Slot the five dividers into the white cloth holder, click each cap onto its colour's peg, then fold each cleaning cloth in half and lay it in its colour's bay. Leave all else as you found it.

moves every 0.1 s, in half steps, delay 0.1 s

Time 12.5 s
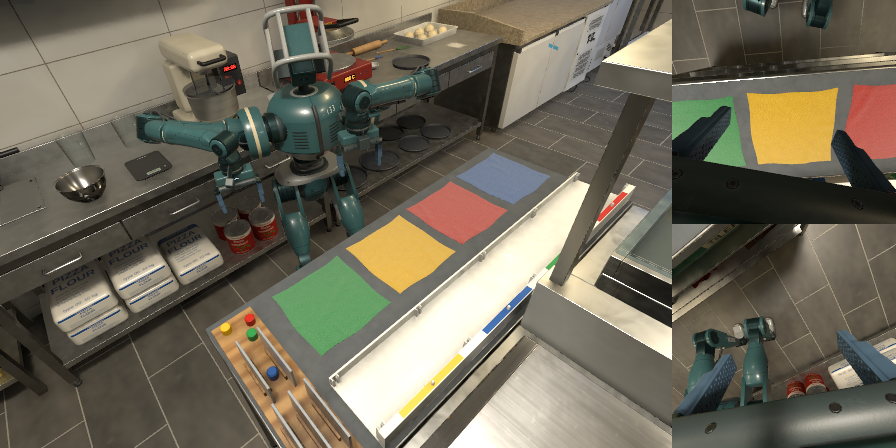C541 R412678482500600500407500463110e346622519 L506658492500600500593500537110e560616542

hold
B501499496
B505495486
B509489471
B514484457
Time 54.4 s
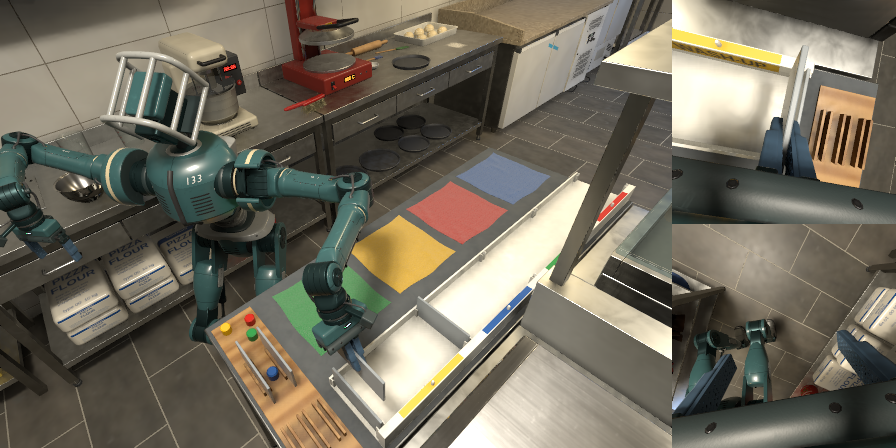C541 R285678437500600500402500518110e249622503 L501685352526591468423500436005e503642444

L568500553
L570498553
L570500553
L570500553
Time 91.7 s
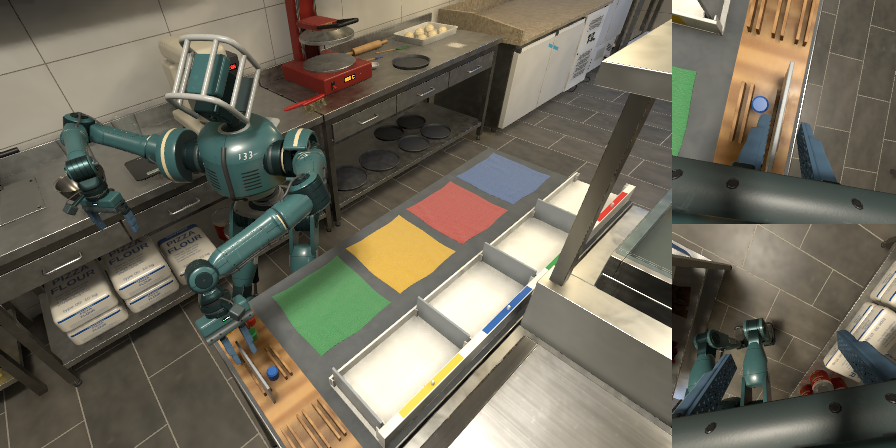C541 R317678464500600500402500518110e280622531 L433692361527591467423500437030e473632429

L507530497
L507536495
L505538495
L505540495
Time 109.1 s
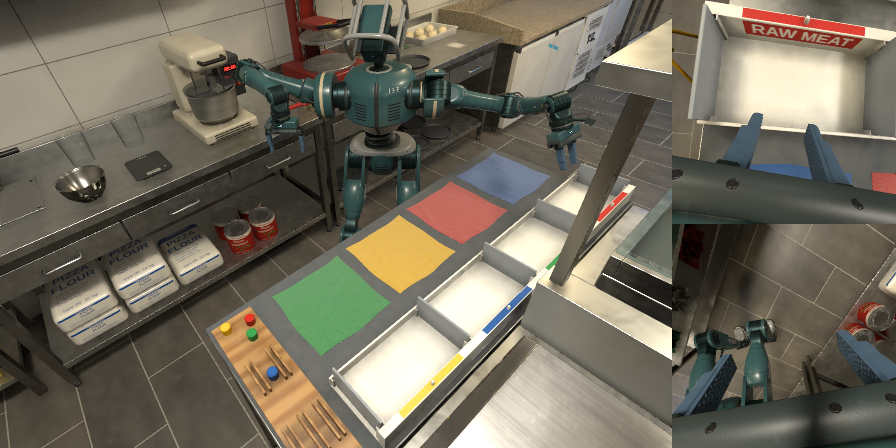C541 R438678563500600500401500517110e402622629 L677690522525588461415501448046e660674611

L394498491496510501500
L392500491498510500500e504492489
L394500491498512500500e504490478
L396498490498512500500e507482473
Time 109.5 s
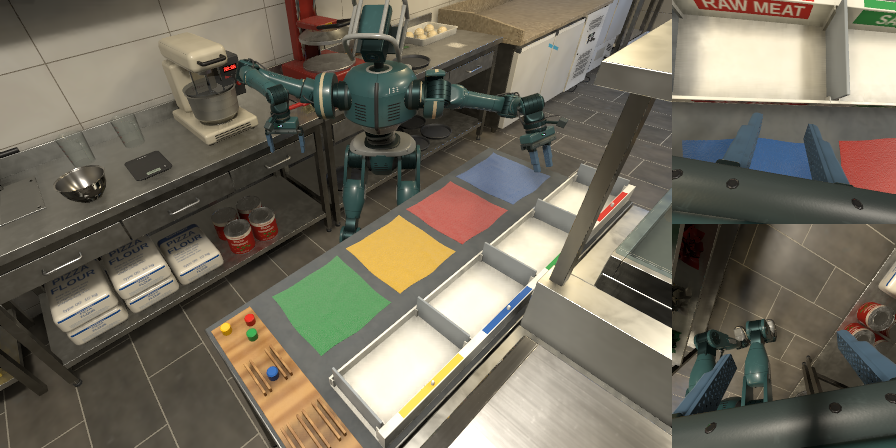C541 R438678563500600500401500517110e402622629 L655690520523587457411501454046e661672608

L396502490498512502500e506472465
L393506485498512502500e509462459
L393508483498512500500e509450449
L396510481498512500500e505438438
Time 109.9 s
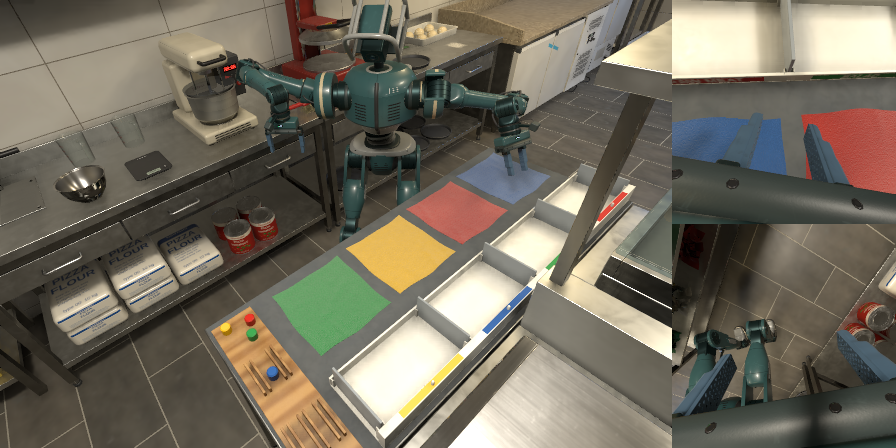C541 R438678563500600500401500517110e402622629 L634690517520586454408500461046e663665600

L398510482498512500500e500430431
L398510482498512502500
L396510481498512502500
L396512481498512502500
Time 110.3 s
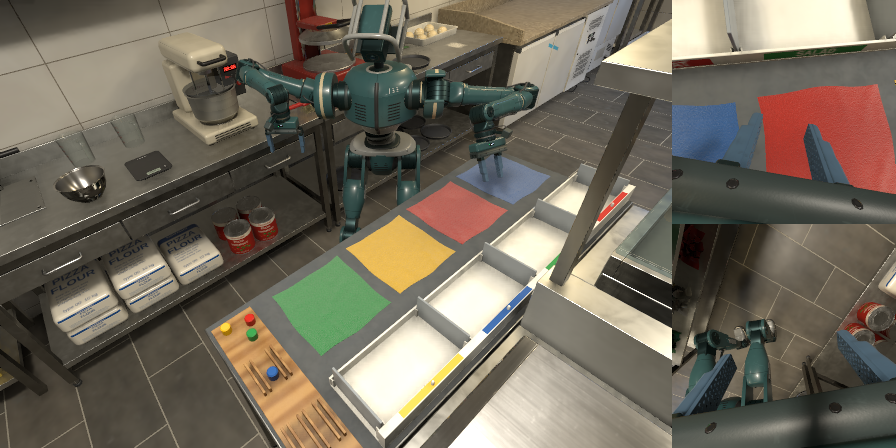C541 R438678563499600500401500517110e402622629 L612692513516586451405500469046e661649583

L396510481498512502500
L396510481498512502500
L396510481498514500500
L396510481498514500500
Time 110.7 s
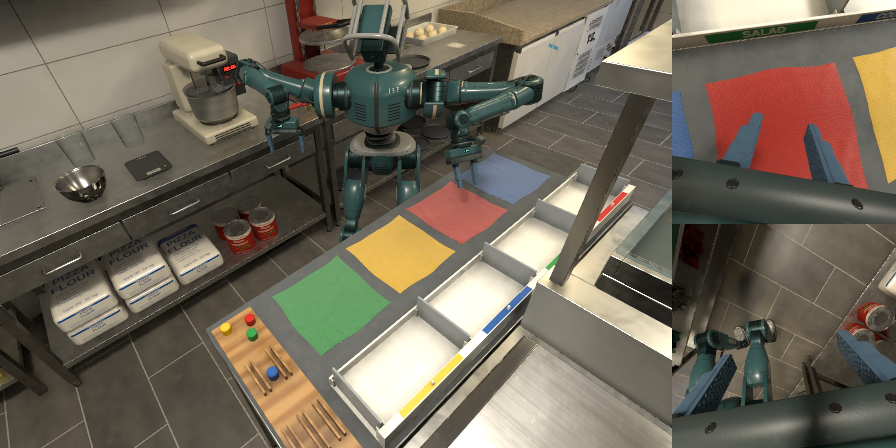C541 R438678563499600500401500517110e402622629 L591695508512585448403500477046e651637563

L396510481498512502500
L398510482498512502500
L398510482496512499500
L398510482496512499500e410484435
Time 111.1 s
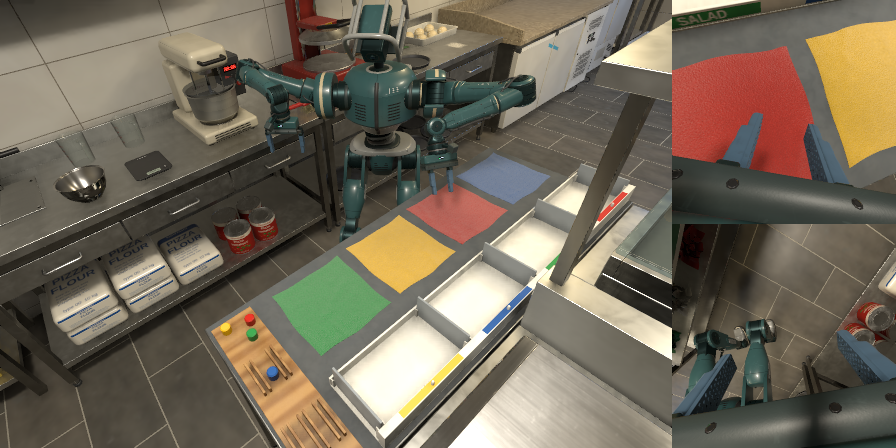C541 R438678563499600500401500517110e402622629 L569697504508584446401500486046e634631545

L395510483498512502500e408486445
L397510484498512502500
L398510482498512500500
L400510482498512500500
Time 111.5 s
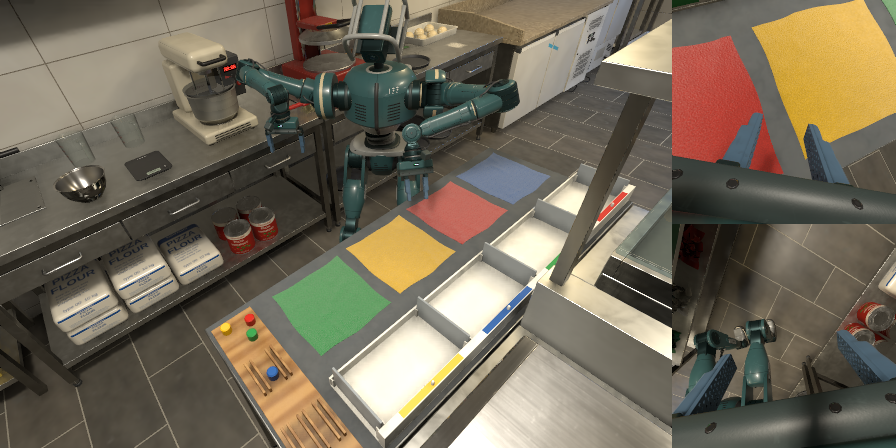C541 R438678563500600500401500517110e402623629 L548699500504583444400500494046e614630534

L415508487498510502500
L437504491498508502500e448502485
L467502494e473498493
L489500496
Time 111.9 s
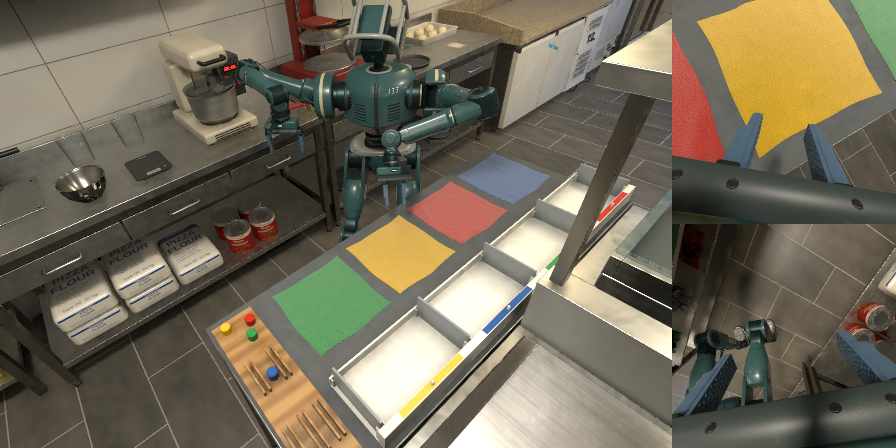C541 R438678563500600500401500517110e402622629 L531700497500582443400500500046e602631530

hold
hold
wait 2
B501499500
B504497500
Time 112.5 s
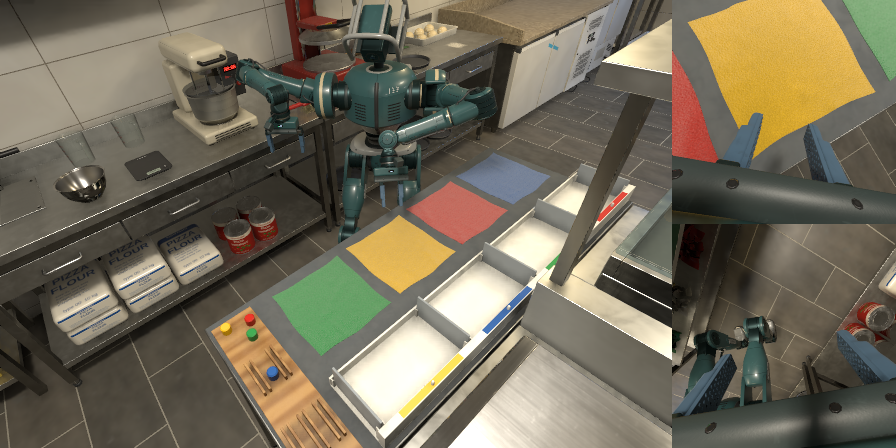C541 R438678563500600500401500517110e402622629 L531700497500582443400500500046e602631530

B508494500
B512490500
B516487500
B519484500
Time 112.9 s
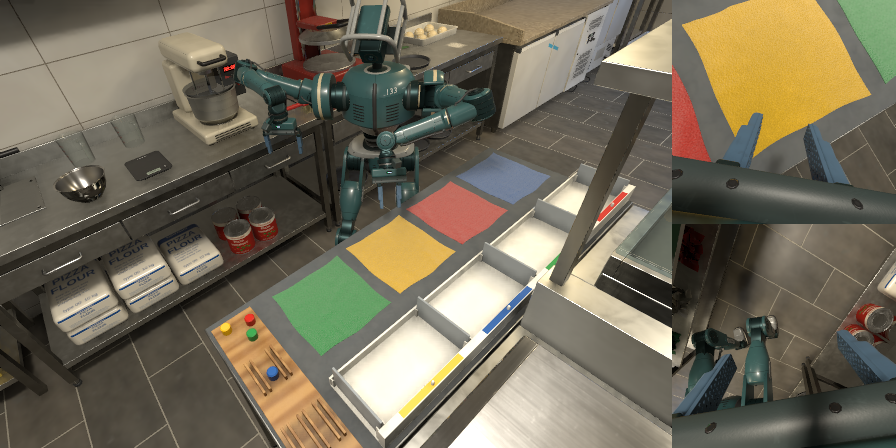C541 R435678560500600500401500517110e397622625 L528700494500582443400500500046e597631527

B523481500
B527477500
B531474500
L498502500 B534472500
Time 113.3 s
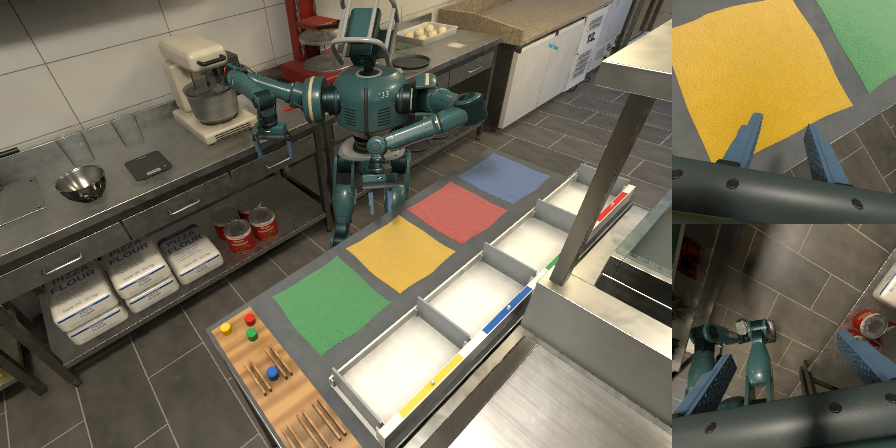C541 R425678551500600500401500517110e386622616 L518700485500582443400500500046e587631517

B536470500
B539468500
B542466500
B544464500
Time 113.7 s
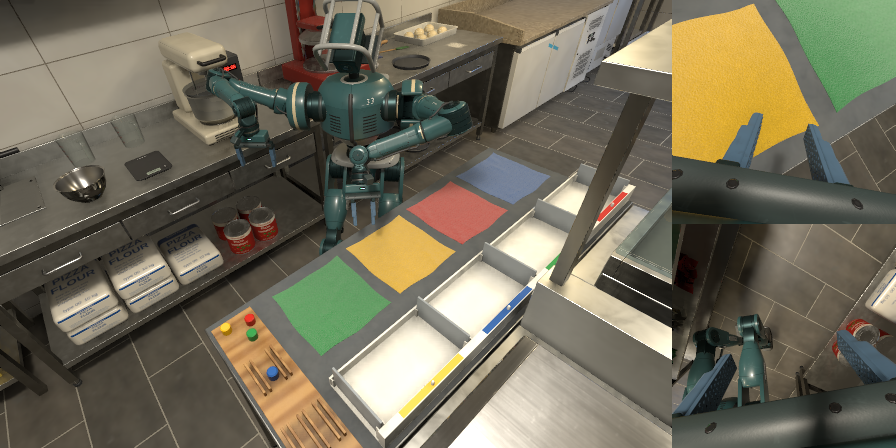C541 R409678538500600500401500517110e371622602 L502700473500582443400500500046e571631504

B545462500
B547461500
B548460500
B549460500
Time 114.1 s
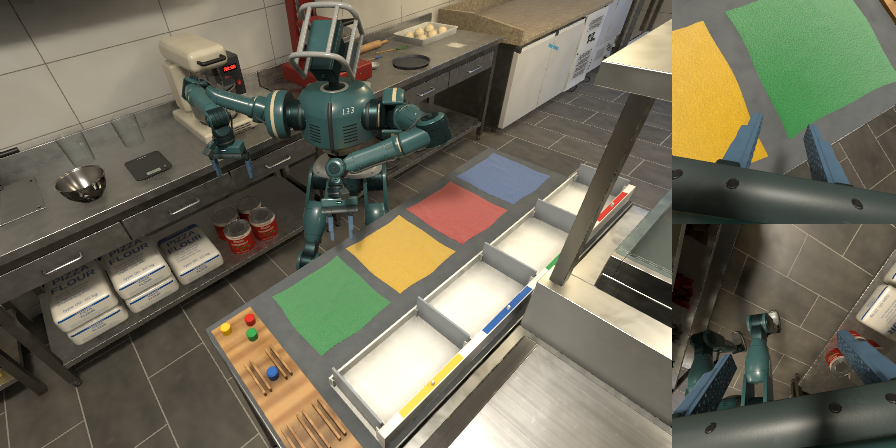C541 R390678522500600500401500517110e351622586 L483700456500582443400500500046e551631488

B550459500
B550459500
B550459500
B549460500
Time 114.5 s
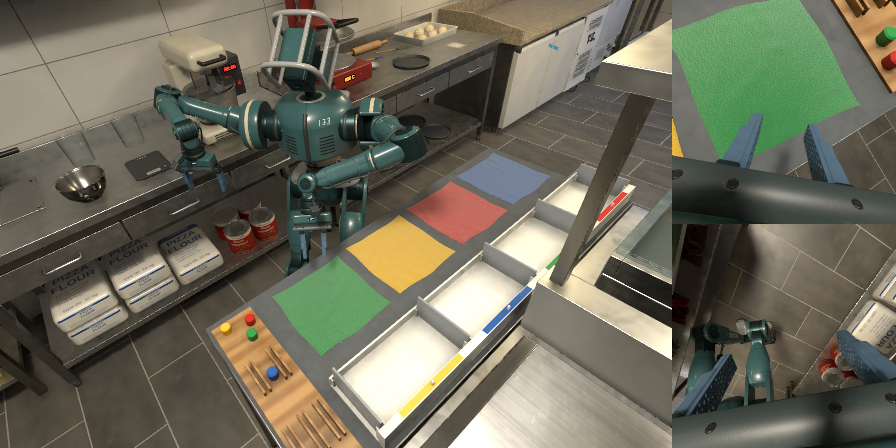C541 R370678505500600500401500517110e331622569 L462700439500582443400500500046e531631470

B548460500
B547461500
B545462500
B543464500
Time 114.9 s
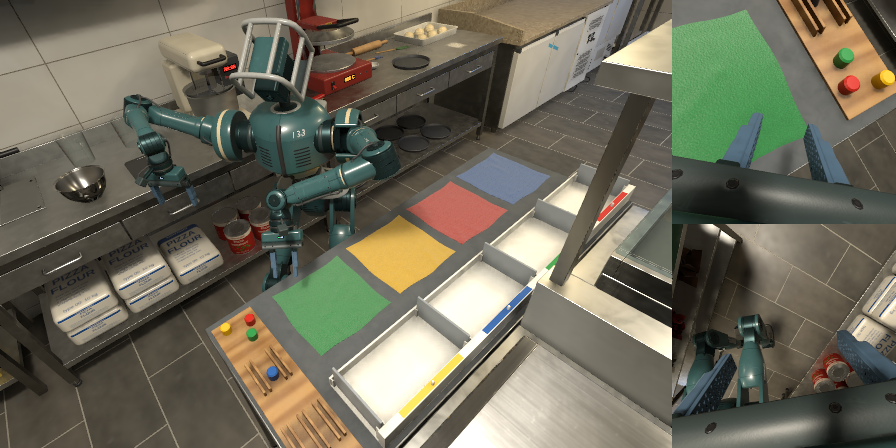C541 R350678488500600500401500517110e311622552 L443700422500582443400500500046e511631454

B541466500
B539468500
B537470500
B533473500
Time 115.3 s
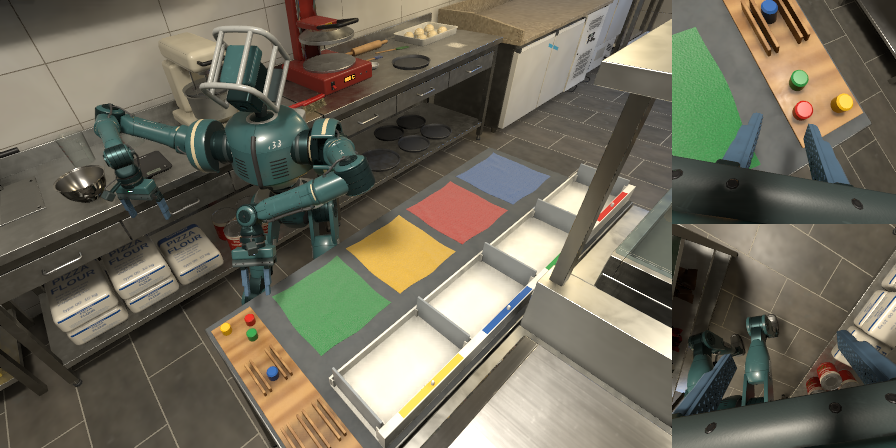C541 R333678474500600500401500517110e295622538 L426700408500582443400500500046e495631440

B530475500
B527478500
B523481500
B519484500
